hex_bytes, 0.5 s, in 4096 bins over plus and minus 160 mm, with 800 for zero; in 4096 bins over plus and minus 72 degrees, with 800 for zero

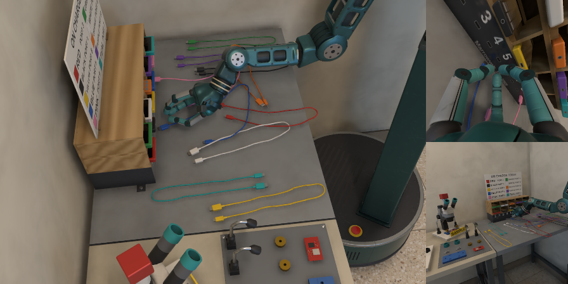R -183 1002 908, -91 41 -8, -28 -46 84, 9, tips 0 -15 152, 11 6 153, -9 5 151. Base. Camera 1058, -5 78 62, 100 6 0

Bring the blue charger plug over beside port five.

7ED90568E8C56B9802EBF800800800800800800800800800800800800
